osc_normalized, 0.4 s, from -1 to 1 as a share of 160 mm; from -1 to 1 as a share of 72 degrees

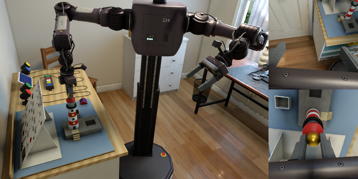R 287 -457 266, 0 0 -100, 81 58 0, 26. L 491 128 485, 17 -75 -63, -98 -19 -4, 110. Base. Camera 1272 -140 879, -87 2 -50, 0 100 5

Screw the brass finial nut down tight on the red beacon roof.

[0.000, 0.000, 0.000, 0.000, 0.000, -0.003, 0.30, 0.000, 0.000, 0.000, 0.000, 0.000, 0.000, -1.00, 0.000, 0.000, 0.000]
